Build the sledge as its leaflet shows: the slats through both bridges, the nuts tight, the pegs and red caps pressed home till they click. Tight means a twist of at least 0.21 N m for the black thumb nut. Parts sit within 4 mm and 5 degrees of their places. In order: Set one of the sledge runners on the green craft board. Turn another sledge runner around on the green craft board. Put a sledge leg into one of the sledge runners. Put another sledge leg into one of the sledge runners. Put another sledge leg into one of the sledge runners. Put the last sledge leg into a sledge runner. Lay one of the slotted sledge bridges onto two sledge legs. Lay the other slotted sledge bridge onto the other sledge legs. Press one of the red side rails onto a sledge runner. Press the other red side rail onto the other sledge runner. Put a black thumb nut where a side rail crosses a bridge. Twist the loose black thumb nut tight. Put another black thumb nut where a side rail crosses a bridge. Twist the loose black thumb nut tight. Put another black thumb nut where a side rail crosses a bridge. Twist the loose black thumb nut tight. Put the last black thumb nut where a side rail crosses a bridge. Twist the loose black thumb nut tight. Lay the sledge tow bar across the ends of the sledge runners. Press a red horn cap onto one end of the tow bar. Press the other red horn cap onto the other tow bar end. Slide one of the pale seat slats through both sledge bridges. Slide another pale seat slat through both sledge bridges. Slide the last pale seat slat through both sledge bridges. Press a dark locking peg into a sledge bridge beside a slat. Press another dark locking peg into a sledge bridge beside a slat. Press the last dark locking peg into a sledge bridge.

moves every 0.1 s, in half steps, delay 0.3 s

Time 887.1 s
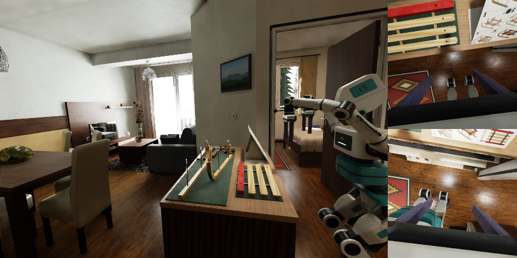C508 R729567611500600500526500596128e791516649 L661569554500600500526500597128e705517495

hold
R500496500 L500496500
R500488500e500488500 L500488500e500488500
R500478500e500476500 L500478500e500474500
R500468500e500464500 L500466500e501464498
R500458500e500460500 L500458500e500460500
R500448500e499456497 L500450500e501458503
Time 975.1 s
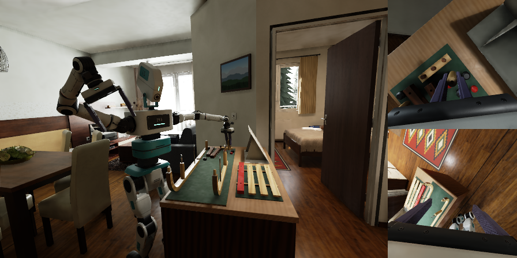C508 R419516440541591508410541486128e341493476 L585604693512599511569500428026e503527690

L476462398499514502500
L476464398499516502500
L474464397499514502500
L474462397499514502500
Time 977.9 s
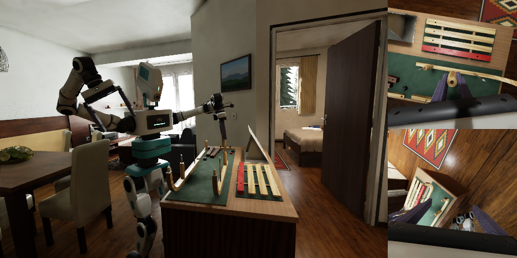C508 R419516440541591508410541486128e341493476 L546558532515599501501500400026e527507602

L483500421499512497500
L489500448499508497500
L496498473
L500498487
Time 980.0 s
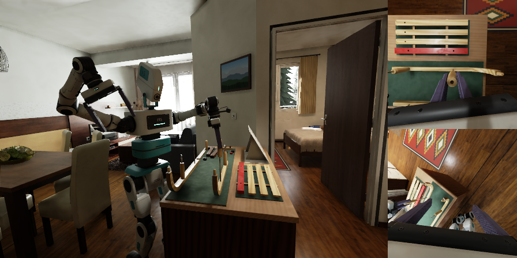C508 R419516440541591508410541486128e341493476 L536564504515599498488500401026e515510579

L500578500
L502588501
L500588500
L500584500
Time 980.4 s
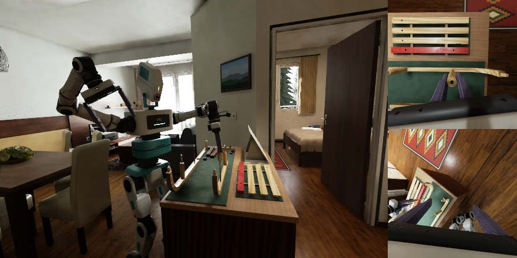C508 R419516440541591508410542486128e341493476 L535572504515599498488500401026e517514580

L500576500
L502556501
L502538501
L500526500
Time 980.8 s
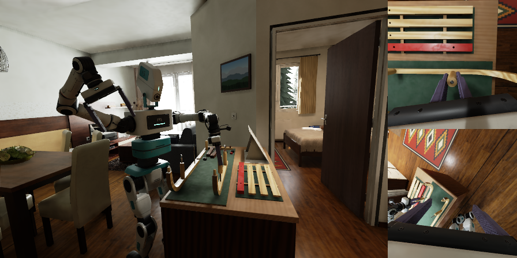C508 R419516440541591508410542486128e341493476 L535594504515599498488500401026e518526581

L500520500
hold
L500504500
hold
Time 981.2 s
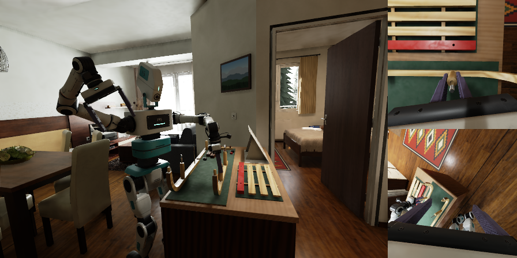C508 R419516440541591508410541486128e341493476 L535601504515599498488500401026e518529580

hold
L500502500500500500514
hold
hold
hold
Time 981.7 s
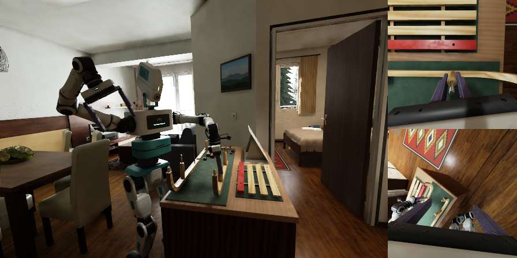C508 R419516440541591508410542486128e341493476 L535603504516599498488500401026e518529580

hold
hold
L500472500
L500440500
L502414501
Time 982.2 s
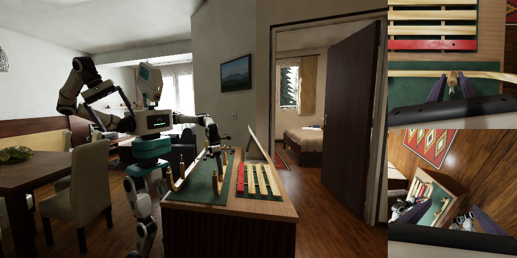C508 R419516440541591508410542486128e341493476 L536603504515599498488500401040e518529580

L501400504
L503400511
L505412523501498503503
L512442548501496503500
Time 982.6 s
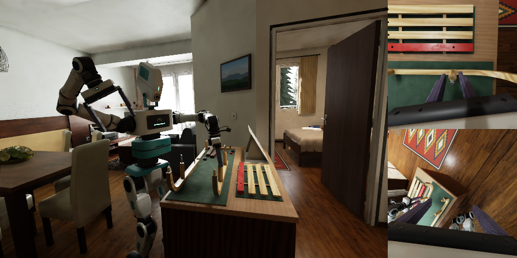C508 R419516440541591508410542486128e341493476 L536589504516599498488499401040e519524581

L517470571501494503504
L523490591501492503500
L526498603501492504500
L527500605501490504500
